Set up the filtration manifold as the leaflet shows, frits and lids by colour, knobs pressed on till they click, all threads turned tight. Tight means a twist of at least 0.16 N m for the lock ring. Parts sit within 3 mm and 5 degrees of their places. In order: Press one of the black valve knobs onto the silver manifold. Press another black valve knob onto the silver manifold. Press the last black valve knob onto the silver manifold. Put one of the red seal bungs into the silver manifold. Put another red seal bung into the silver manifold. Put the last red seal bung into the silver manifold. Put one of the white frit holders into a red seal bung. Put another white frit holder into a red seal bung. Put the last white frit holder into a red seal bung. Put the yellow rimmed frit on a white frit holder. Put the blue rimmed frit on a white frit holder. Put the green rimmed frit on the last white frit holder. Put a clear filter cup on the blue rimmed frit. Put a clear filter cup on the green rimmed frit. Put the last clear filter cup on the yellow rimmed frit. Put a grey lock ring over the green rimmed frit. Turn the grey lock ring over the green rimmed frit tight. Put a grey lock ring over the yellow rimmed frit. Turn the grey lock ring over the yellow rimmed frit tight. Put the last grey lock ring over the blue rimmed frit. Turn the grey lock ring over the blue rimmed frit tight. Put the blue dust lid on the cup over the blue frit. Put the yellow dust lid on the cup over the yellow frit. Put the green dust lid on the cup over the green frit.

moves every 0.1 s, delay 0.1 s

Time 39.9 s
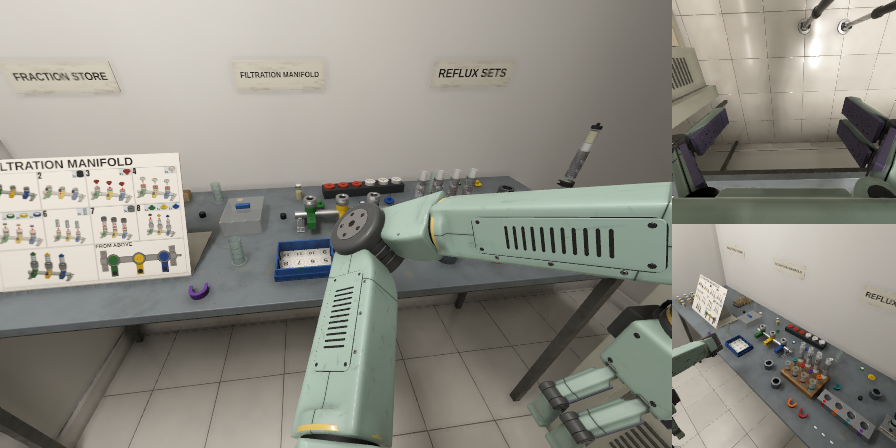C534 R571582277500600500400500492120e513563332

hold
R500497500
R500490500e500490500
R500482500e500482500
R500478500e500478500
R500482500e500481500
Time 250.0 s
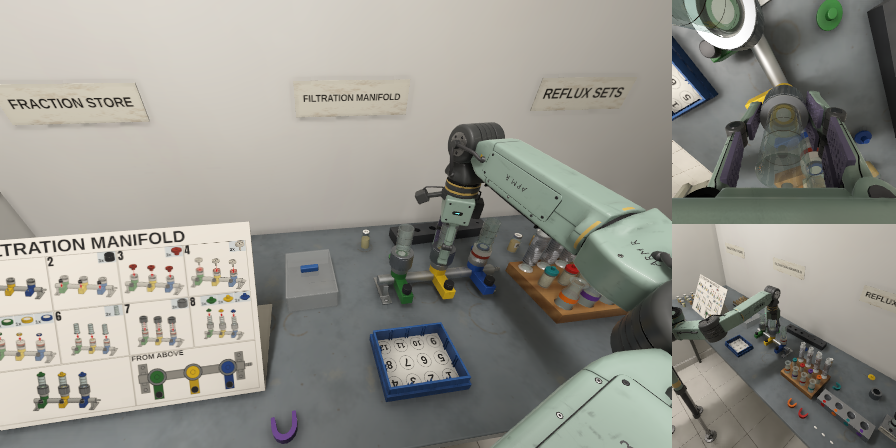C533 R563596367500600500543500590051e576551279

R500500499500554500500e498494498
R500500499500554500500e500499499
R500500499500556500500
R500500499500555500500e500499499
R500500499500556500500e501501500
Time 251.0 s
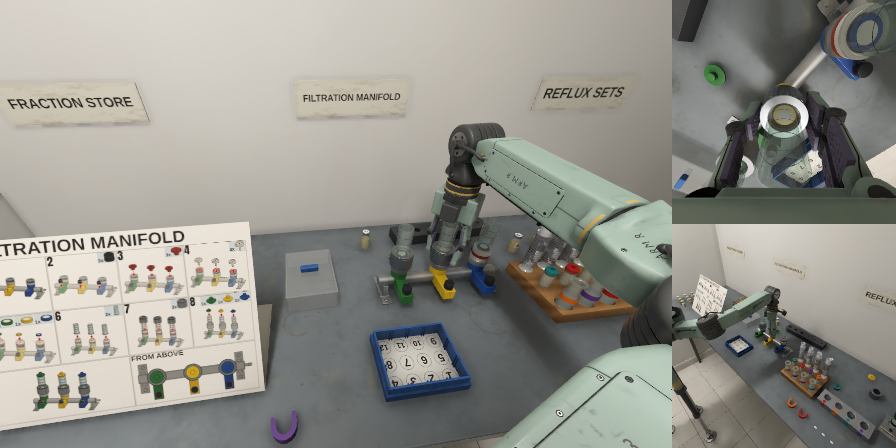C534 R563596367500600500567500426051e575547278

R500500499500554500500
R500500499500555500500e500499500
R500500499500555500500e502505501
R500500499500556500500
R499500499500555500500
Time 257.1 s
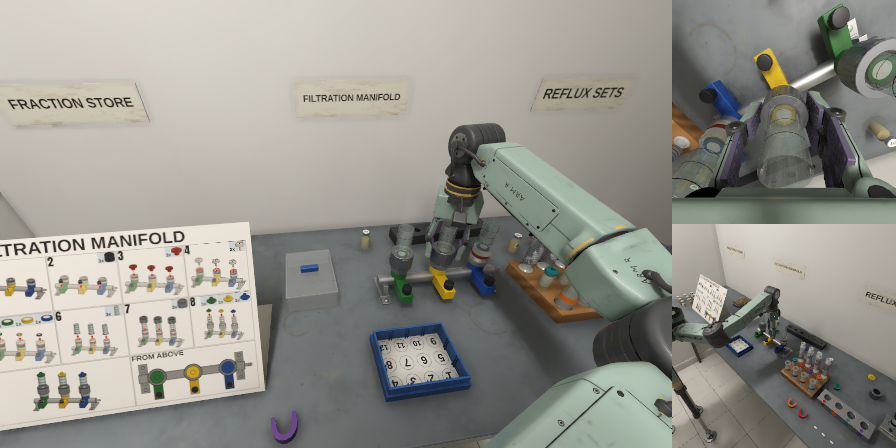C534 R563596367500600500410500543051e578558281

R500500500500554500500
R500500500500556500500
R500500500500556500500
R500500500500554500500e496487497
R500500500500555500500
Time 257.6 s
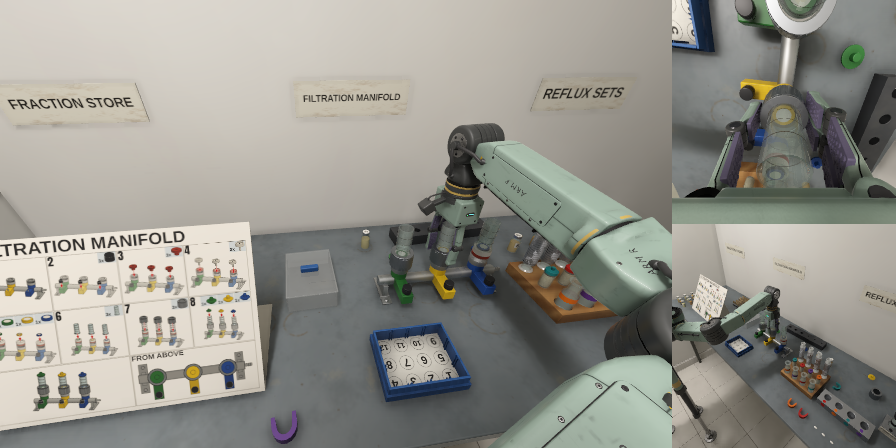C534 R563597367500600500485500599051e577554280

R501500500500555500500
R501500500500555500500
R501500500500556500500
R500500499500555500500e500499499
R500500499500555500500
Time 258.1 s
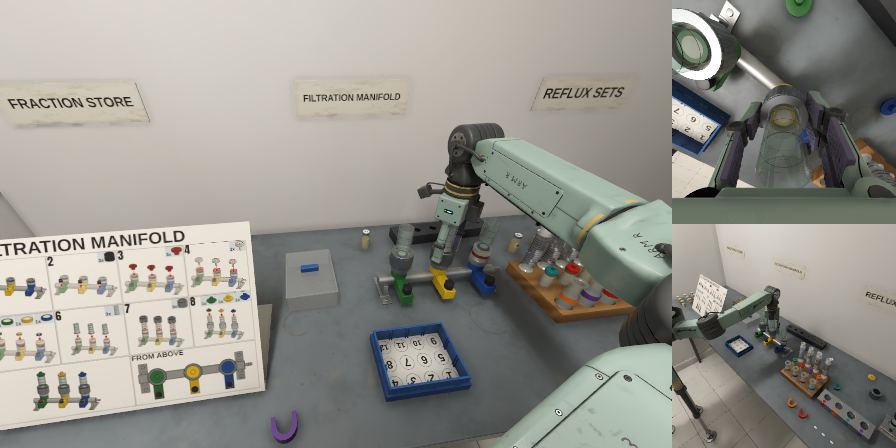C534 R563596367500600500574500567051e575547278

R500500499500555500500e500498499
R500500499500555500500e501502500
R500500499500554500500
R500500499500555500500e501502500
R500500499500555500500e502503500
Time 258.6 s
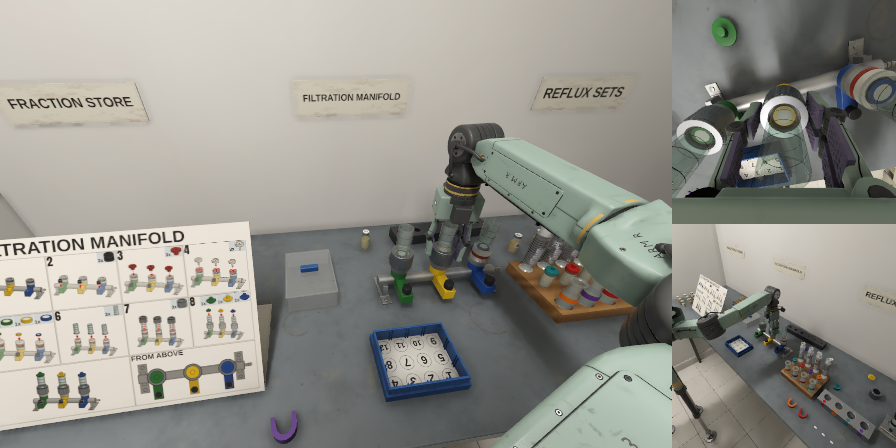C534 R563597367500600500597500475051e575547278

R500500499500554500500
R500500499500554500500e500499499
R500500499500555500500e501502500
R499500499500554500500
R499500499500554500500e501503500
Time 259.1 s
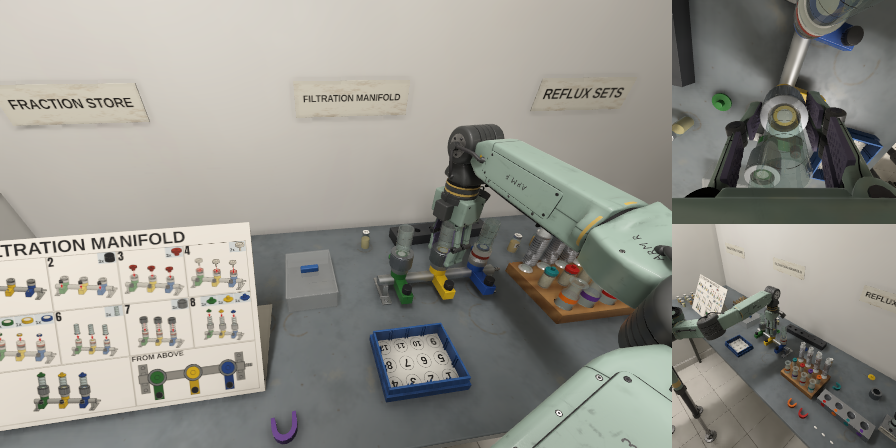C534 R563597367500600500534500406051e575548278

R499500499500554500500
R499500499500556500500e499497499
R499500499500556500500e501502499
R499500500501556500500
R500500499500554501500
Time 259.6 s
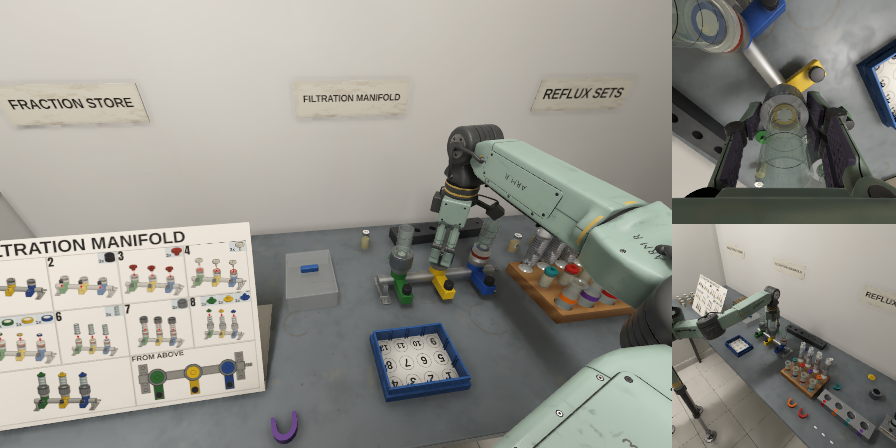C534 R563597367501600500442500418052e575548278

R499500500501535500500
R500500499500515500500e500500500
hold
R499500500
R499500500500501500510
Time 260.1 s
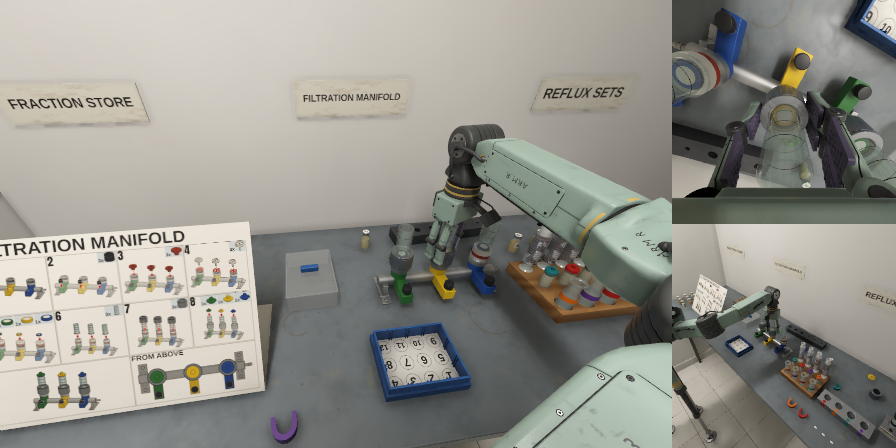C534 R563597367500600500415501447051e575546278

hold
hold
hold
R500498500
R500489500
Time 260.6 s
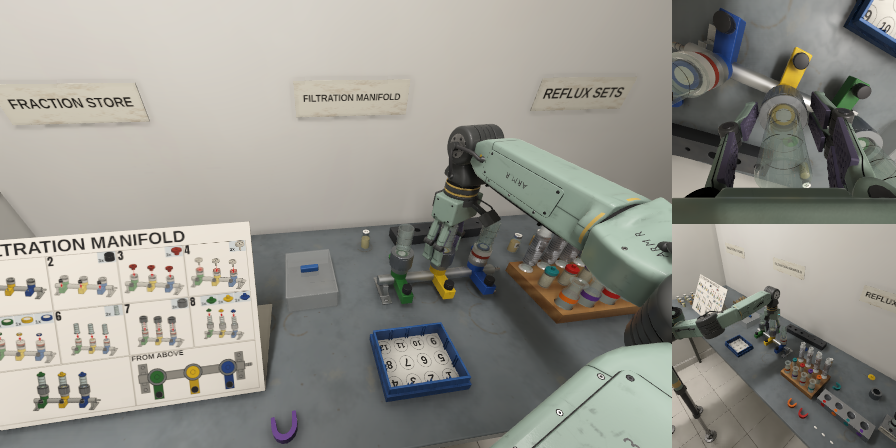C534 R563597367500600500415501448061e575546278

R500478500
R500466500500497500500
R500459500500493500500e495496507
R500454500500488500500e494497511
R501457500499485500511
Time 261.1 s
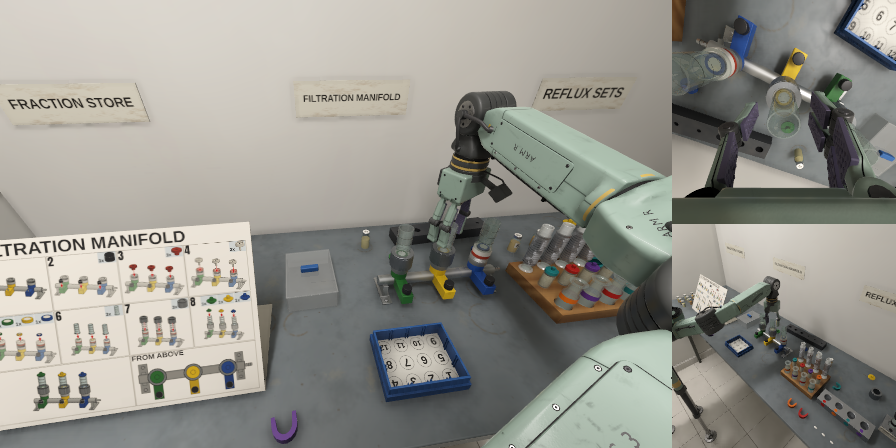C533 R563581367500600501418500442061e572543279

R505465500499485500500
R510474500500487500500
R518487500500492500500
R520495500500496500500
R514499499
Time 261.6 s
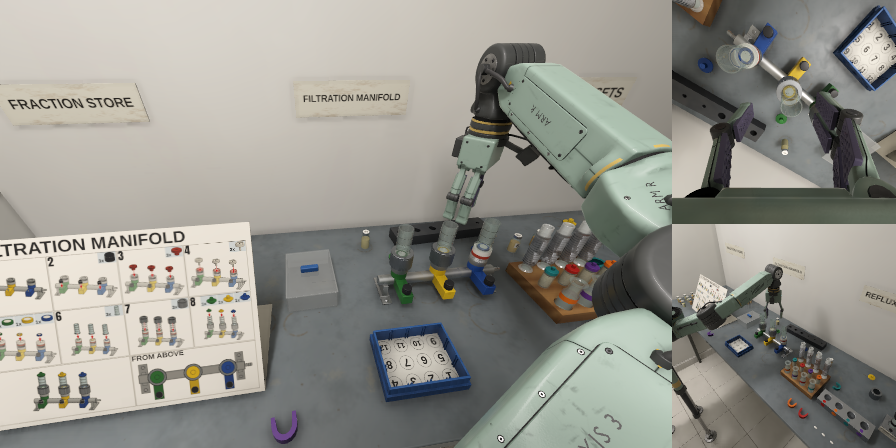C533 R568568367500600500432500426072e569540283

R506500500500499499500
hold
hold
hold
Re503507503
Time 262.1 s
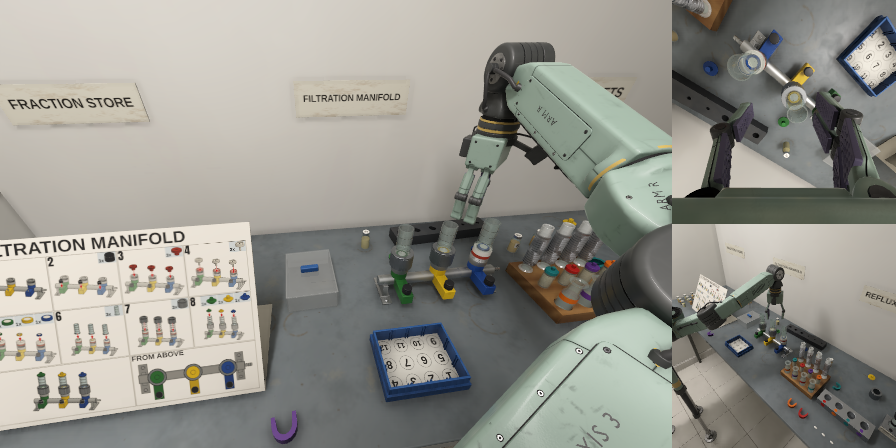C534 R571567367500600500433500425072e569540283

Re505514506
Re505516507
hold
hold
hold
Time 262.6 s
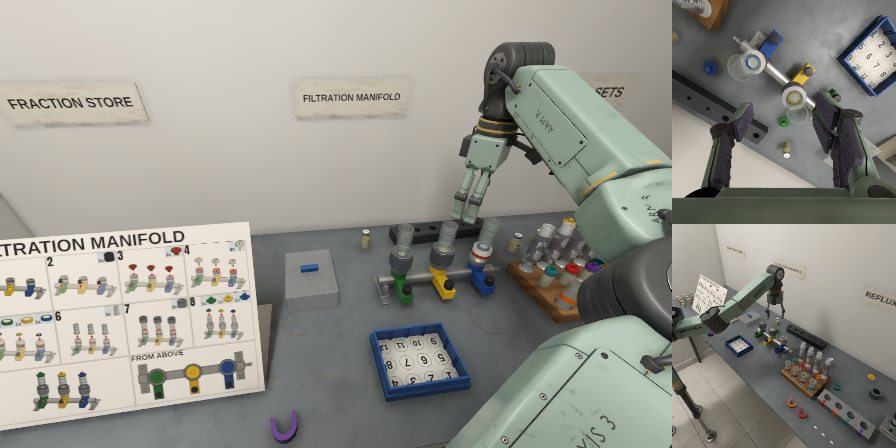C534 R571567367500600500433500426072e570545285

hold
B501498500
B502494500
B503490500
B503487500
B504484500
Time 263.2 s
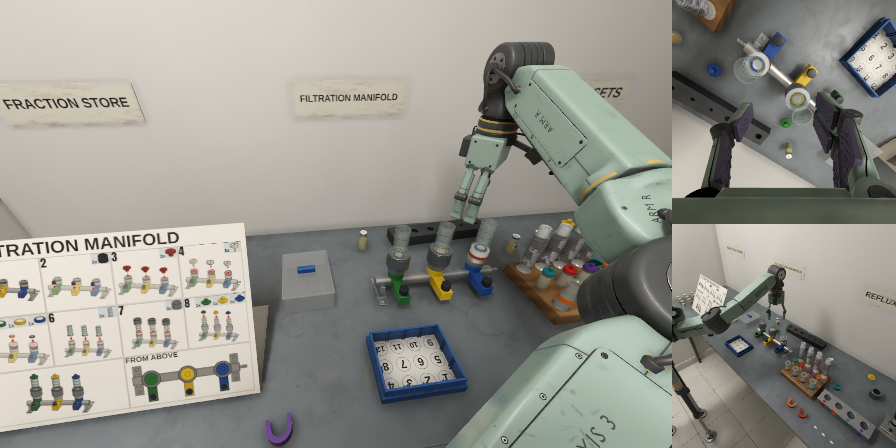C534 R571567367500600500433500426072e570545285

B505481500
B507478500
B508474500
B508471500
B509468500
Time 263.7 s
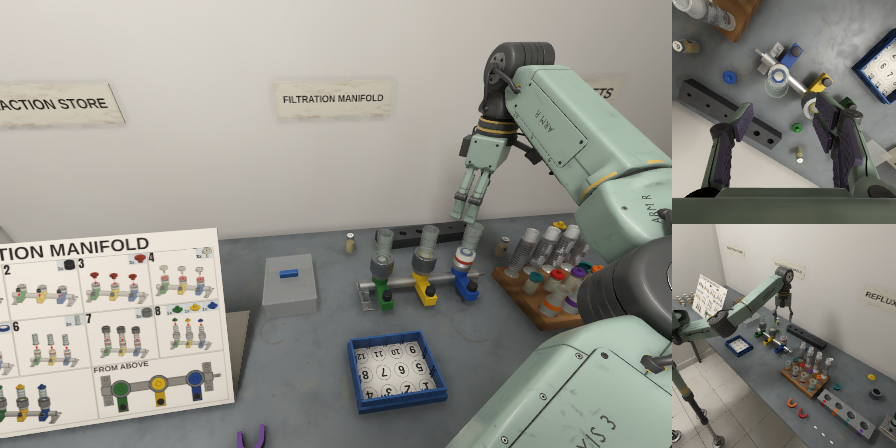C534 R571567367501600500433500426072e569545285

B509467500
B510464501
B511462501
B512460500
B512457500
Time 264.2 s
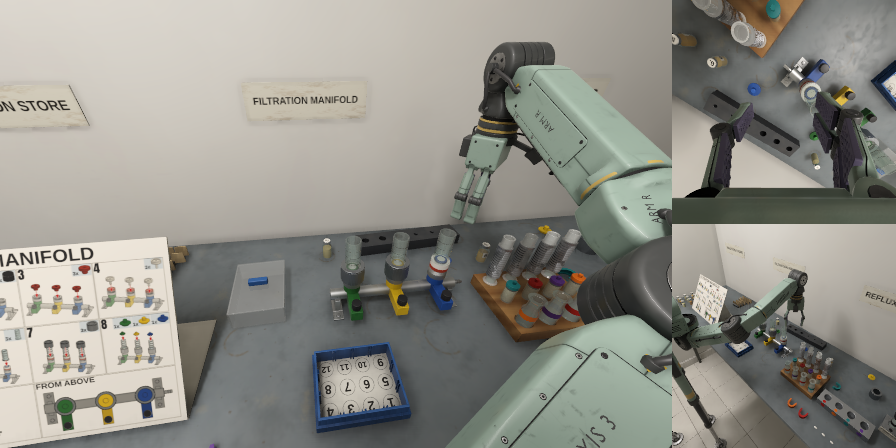C533 R571567367500600500433500426072e568545285

B512456500
B513455500
B513454500
B513454500
B513453500
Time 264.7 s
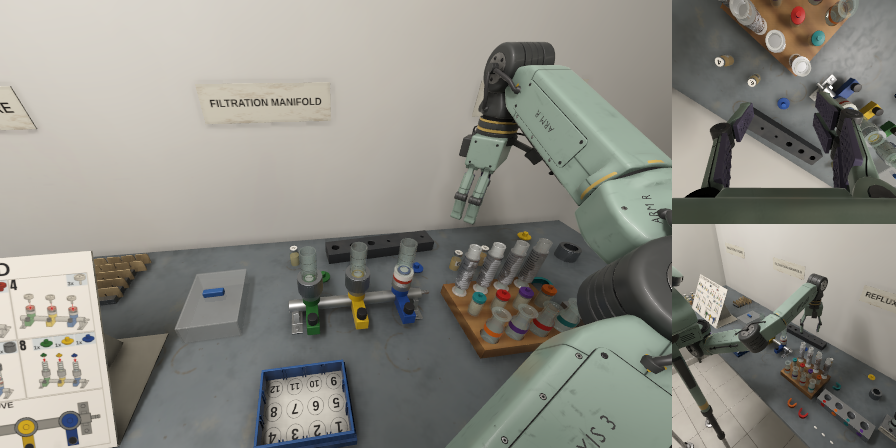C534 R571567367500600500433500426072e568545284

B514453500
B514452501
B514453501
B513453500
B512455500
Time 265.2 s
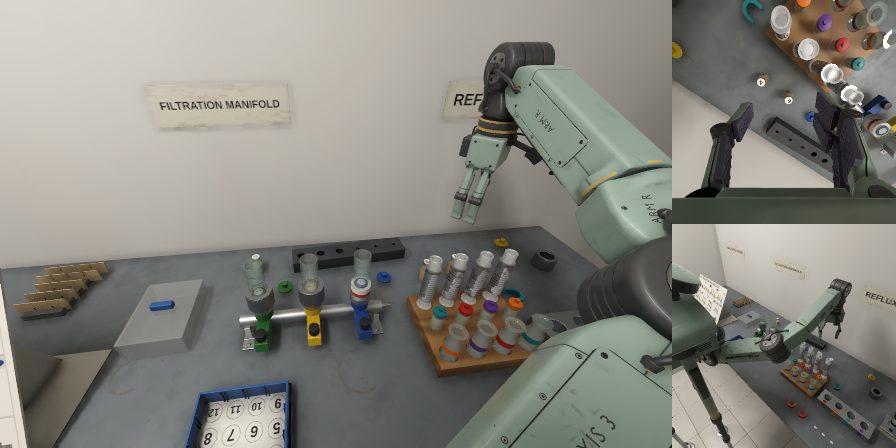C534 R571567367500600500433500426072e568545284

B512456500
B513456500
B512458500
B512459500
B511462500
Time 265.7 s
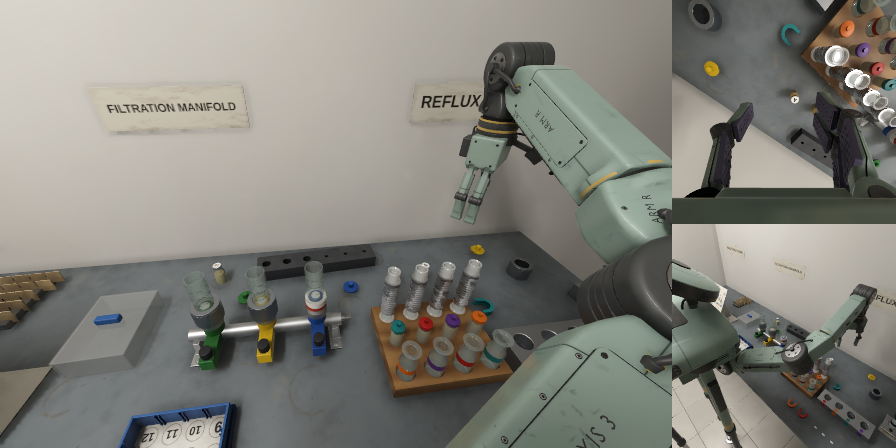C534 R571567367500600500433500426072e568545284

B510465500
B509467501
B509469501
B508472500
B507475500
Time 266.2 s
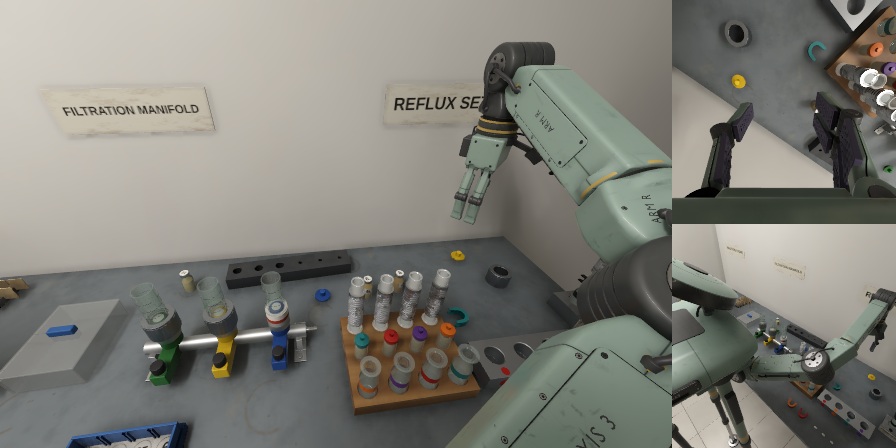C533 R571567367500600500433500426072e569545285

B506478500
B506481500
B505484500
B503488500
B502492500
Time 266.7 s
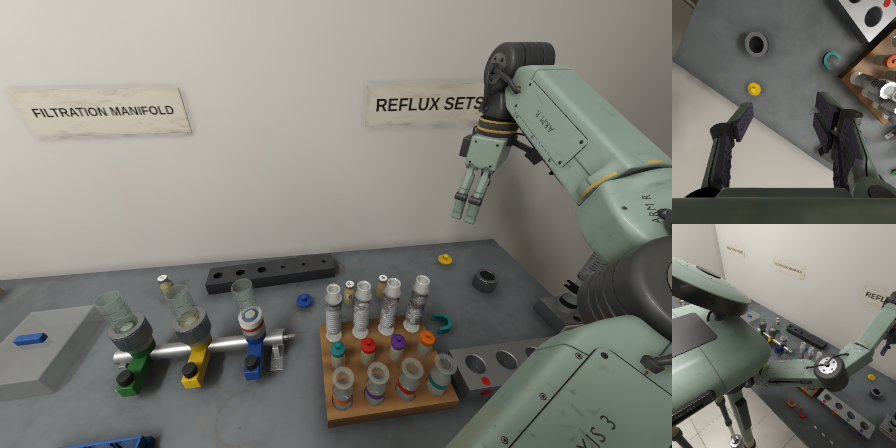C534 R571567367500600500433500426072e569545285

B501495500
hold
hold
hold
hold
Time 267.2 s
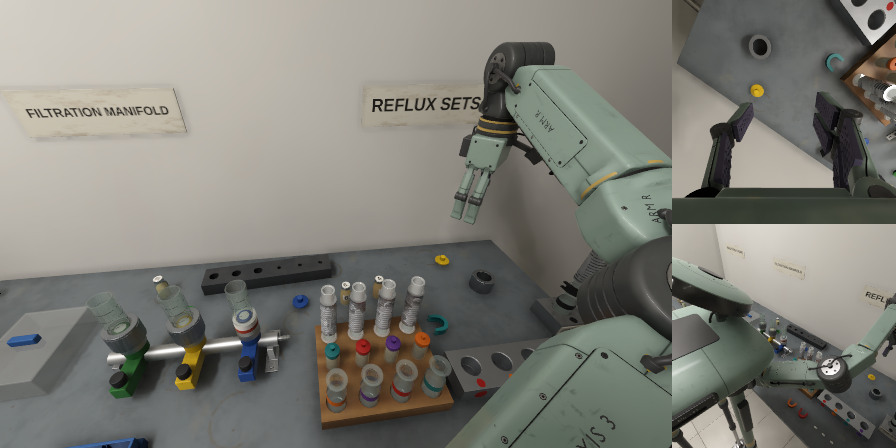C533 R571567367500600500433500426072e570545285

hold
R504506500500493500500
R507513500500486500500
R509517499500482500500
R510517499500482500500
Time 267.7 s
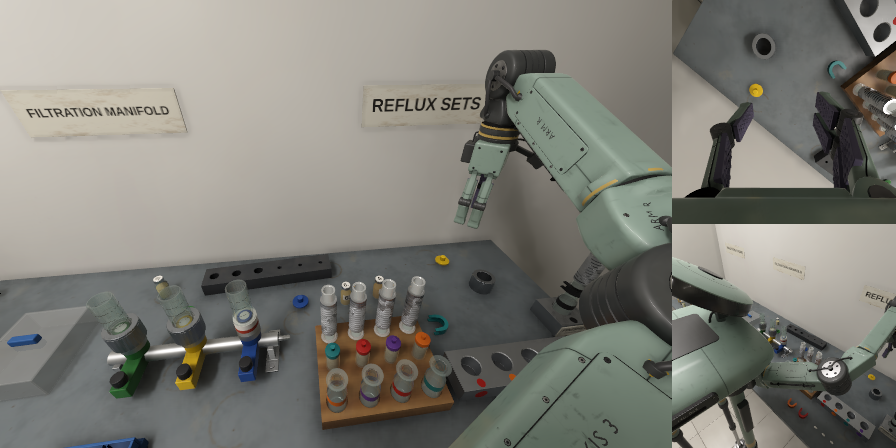C533 R573571367500600500443500418072e571546285

R510516499500481500500
R509517500500481500500
R509517500500482500500
R509517500500482500500e505507496
R510516499500482500500e504502494
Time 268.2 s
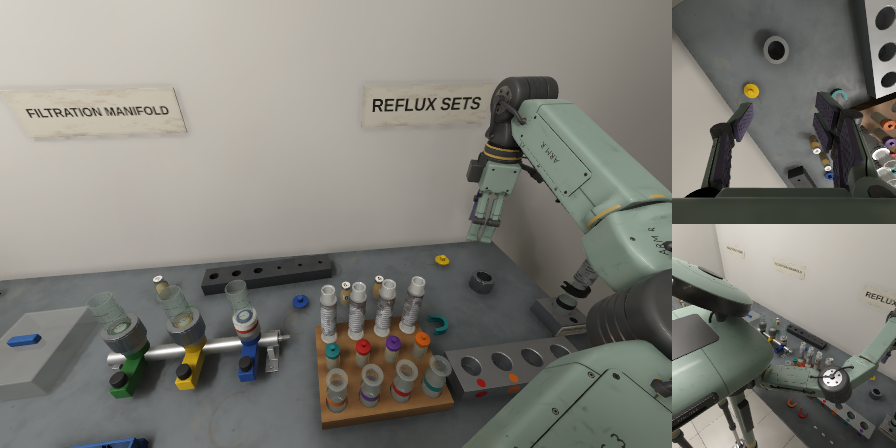C534 R577579367500600500473500404072e575552283

R509516499500482500500e503501495
R510516499500482500500
R509517500500481500500
R510517500500481500500
R509517500500482500500
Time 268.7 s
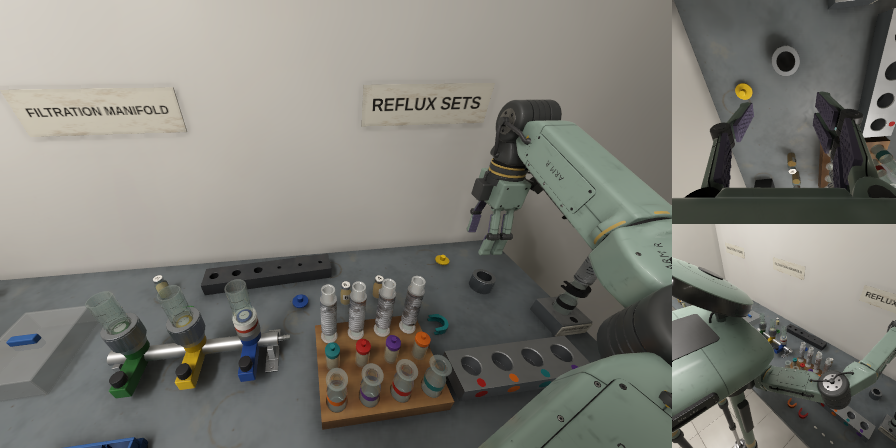C534 R582588366500600500507500400072e577554281

R510516499500482500500
R509516499500482500500e504505496
R509516499500482500500e502499495
R509516500500482499500
R509516500500482499500
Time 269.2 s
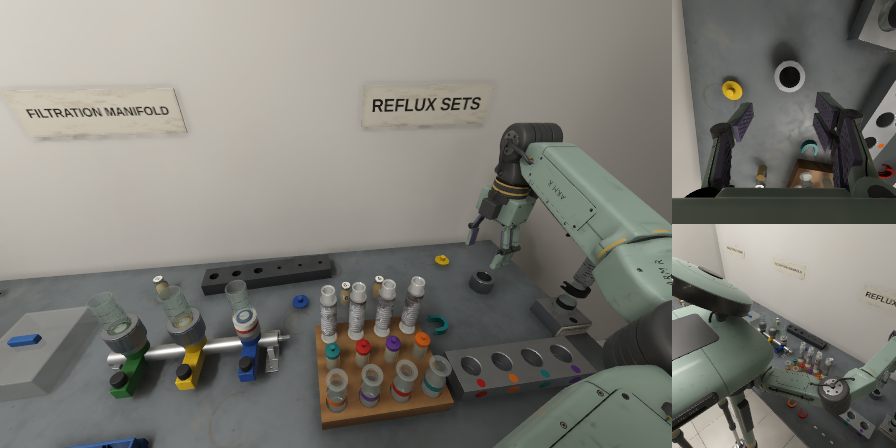C533 R587597366500600500539500408072e579558279

R509517500500482500500
R510517499500485500500
R509516499500489500500
R507512500
R505508500
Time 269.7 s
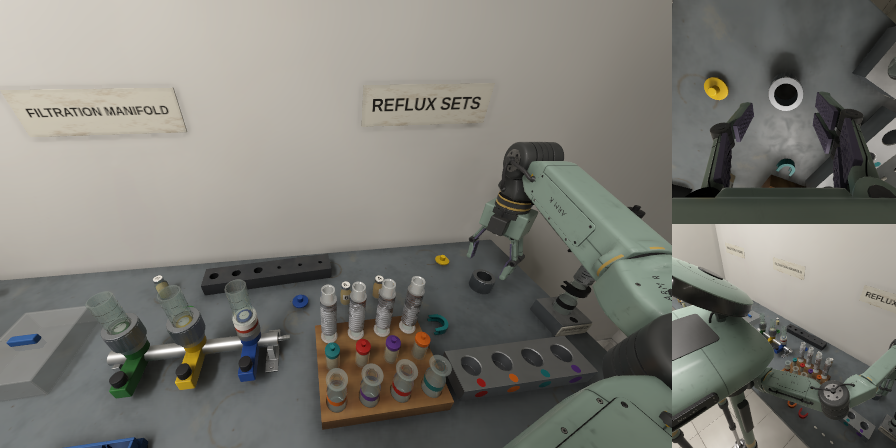C534 R592605366500600500561500421072e580562278

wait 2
R500500500
hold
R500502500
R500509500
R500517500
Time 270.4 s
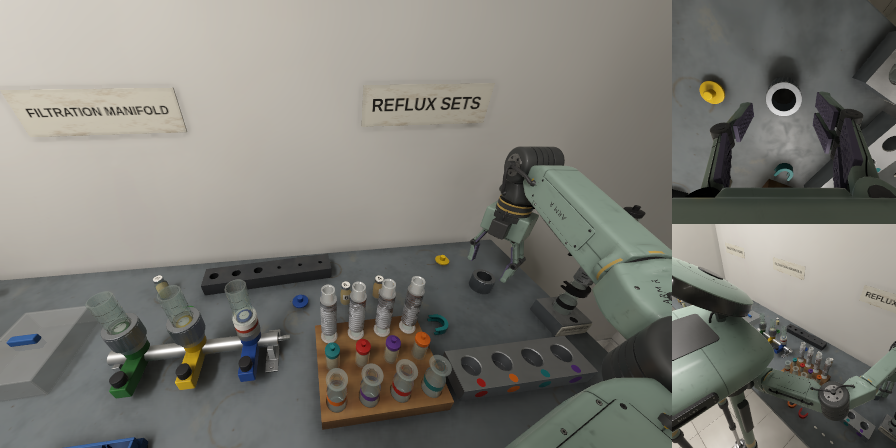C533 R593606366501600500561500421072e581563278

R500524500
R500525501500500500489
R500520500
R500514500
R500507500
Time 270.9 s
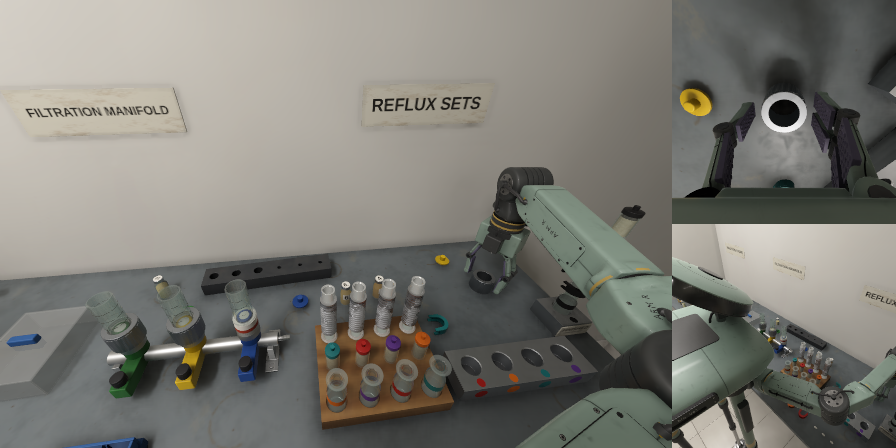C534 R593617366501600500561499421065e582568277

hold
hold
R500500500500500500477
hold
hold
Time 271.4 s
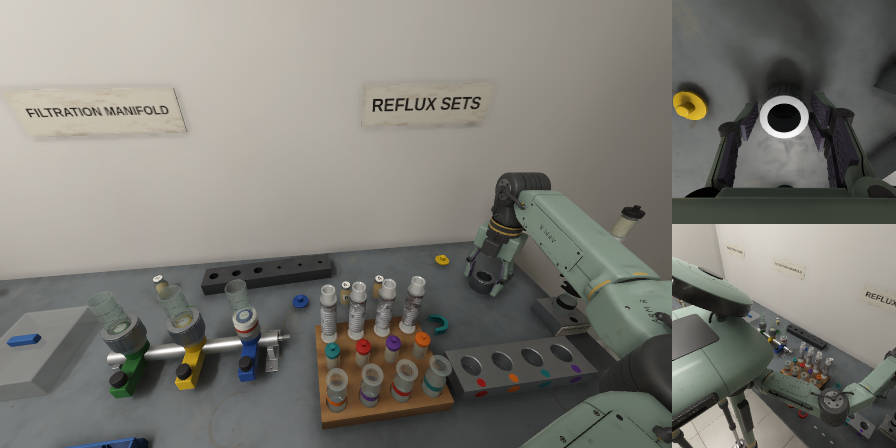C533 R593619366501600500561499421060e582569277

hold
hold
hold
hold
hold
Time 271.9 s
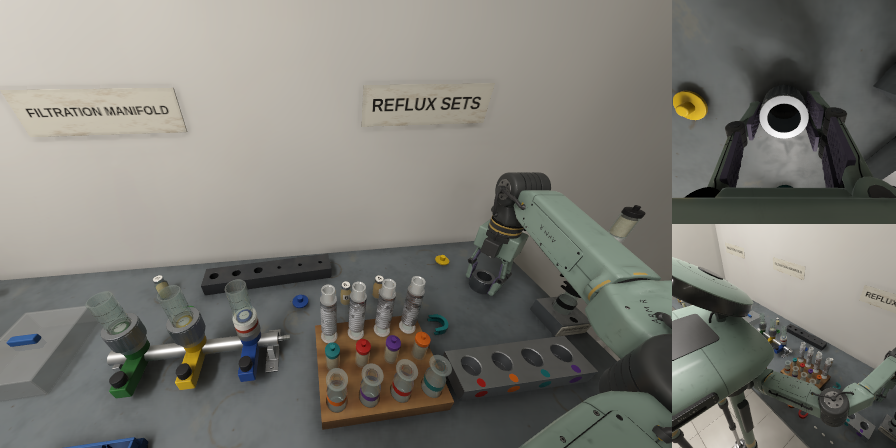C534 R593619366501600500561499421051e582569277

hold
hold
R500490500501497501500
R499480500501493501500
R492474499500489500500
R483475498500485500500
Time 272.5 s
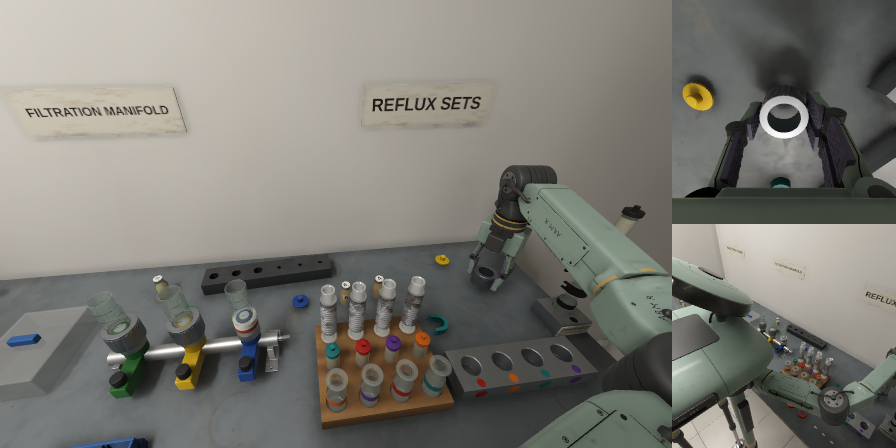C533 R592614366500600501566501425051e582567277

R476476497500482500500
R474479495500481500500
R472480496499481500500
R470480496499481500500
R469481496500481500500
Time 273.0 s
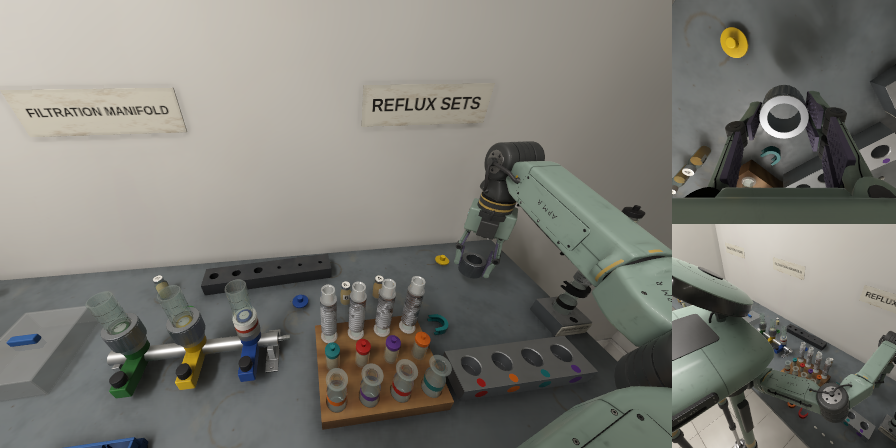C533 R580602364500600500586500449051e581562276

R470481495500481500500
R471482495500481501500e496484499
R470482496500481501500e494481499
R470482496500481500500
R471482496499481500500
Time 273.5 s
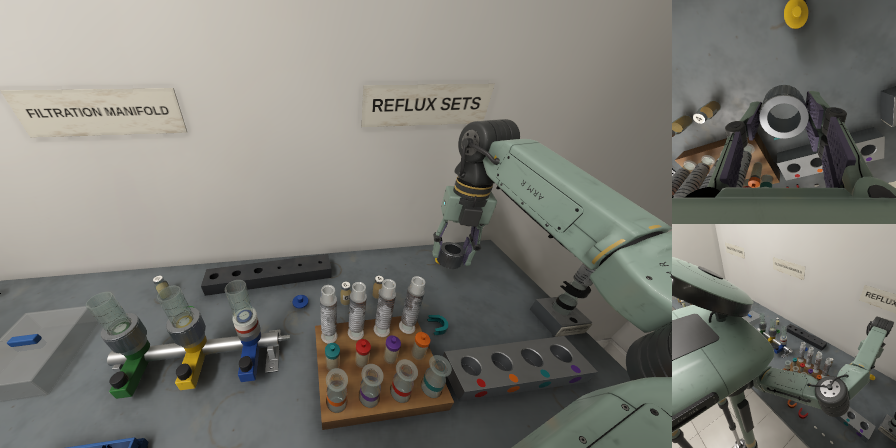C533 R564593362500600501598500482051e579554275

R470482496499480501500
R469482495500481501500
R469483495500481500500
R469482495500481500500
R470483495500481500500
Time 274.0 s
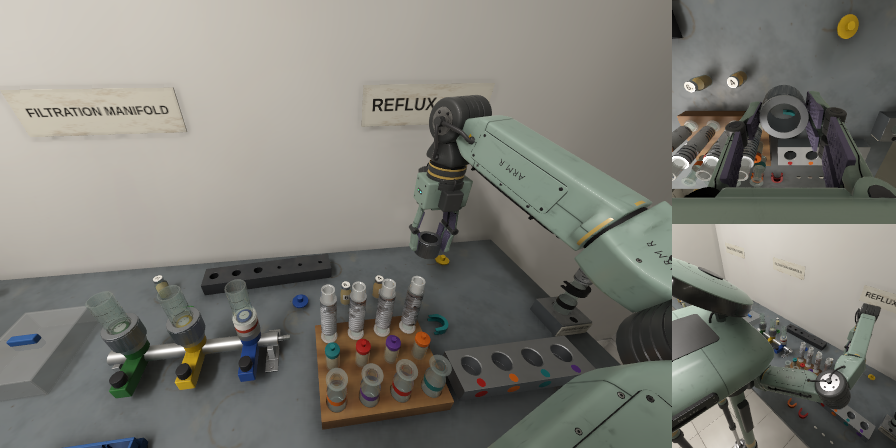C533 R548584359500600501599500517051e577550278

R469484494500481500500
R468485493500481500500
R468486492499481500500
R469488491499481501500
R469489491500481501500
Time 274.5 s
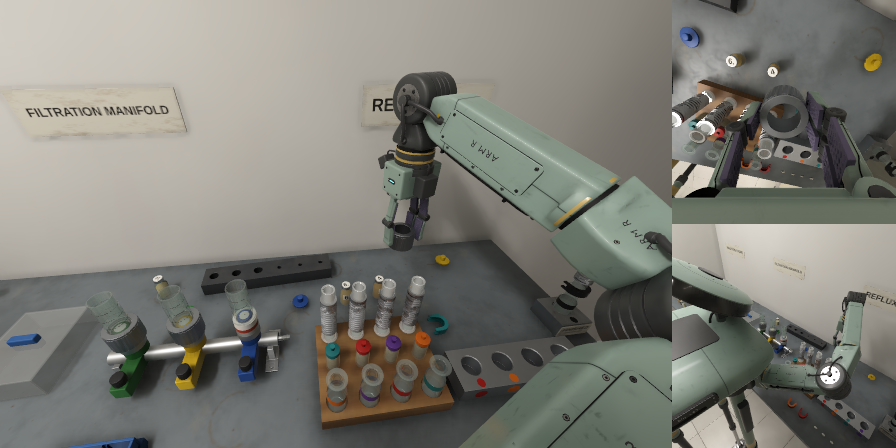C534 R532576356501600500587499549051e573547282

R468490490500481500500
R468490489500481500500
R468491488499481500500
R467492487499481500500
R467494487500481500500
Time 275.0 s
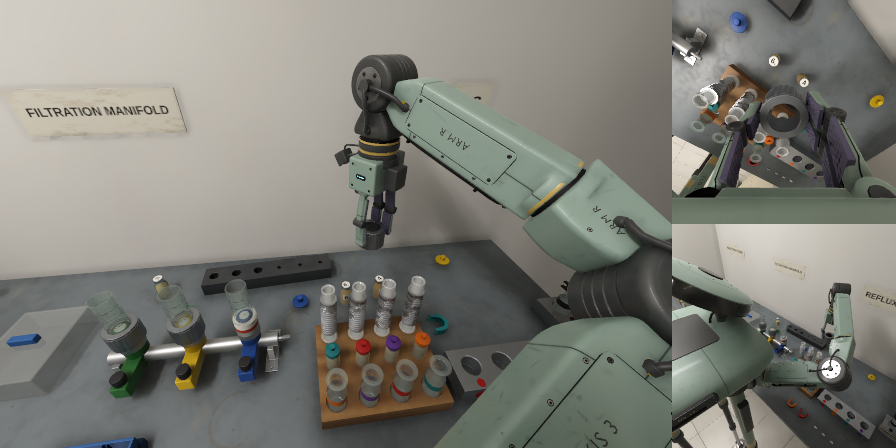C534 R515571350500600500565500576051e570545286

R469495486500481501500
R469496485500481501500
R468497485500481500500
R469498485499481500500
R469499484499481500500
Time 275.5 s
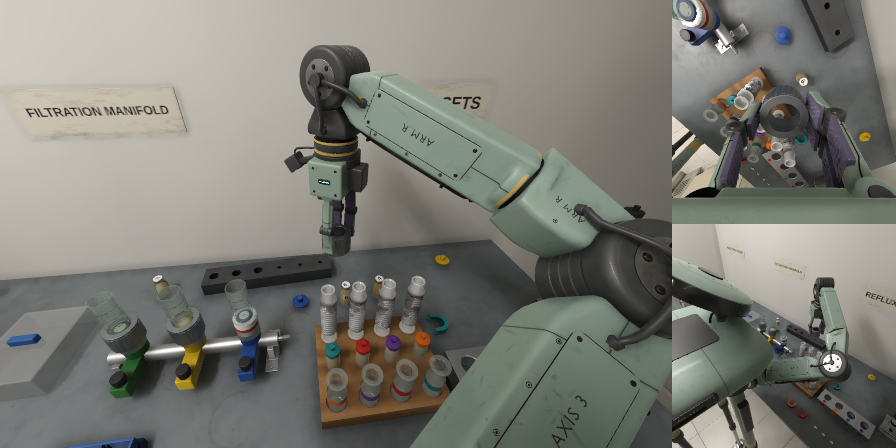C534 R499569343500600501536499593051e565545293

R469499483500481501500
R469500483500481500500
R469500483500481500500
R469500483499481500500
R469500483500481501500
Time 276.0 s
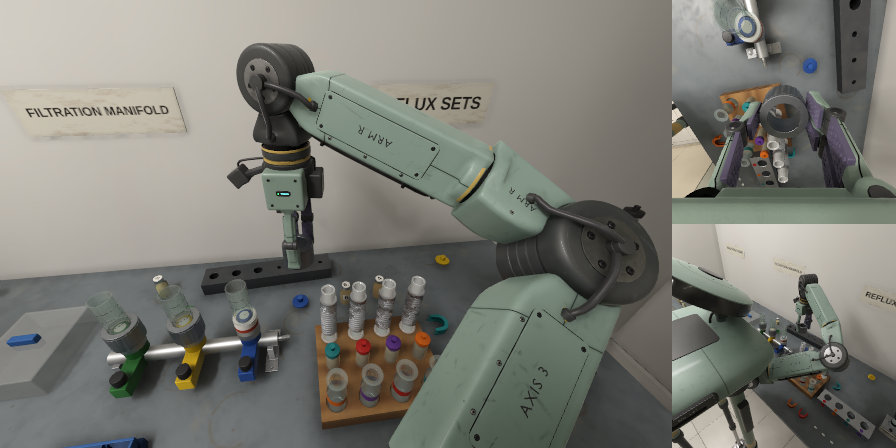C534 R483569334501600501502499600051e559544300

R469500483500481501500
R468500483500481500500
R470499484499482500500
R472500485500485500500
R475500486500488501500
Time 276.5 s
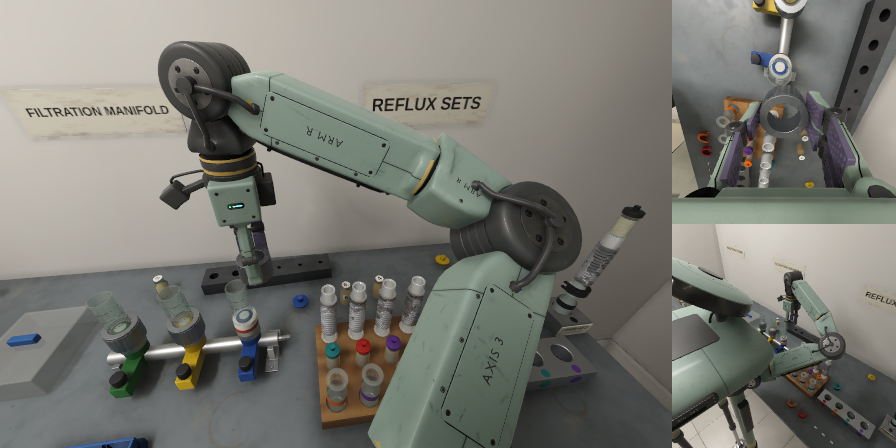C534 R467568325500600500469500595051e549543309

R483500490
R490499495
R496500498500500500500
hold
R500500500
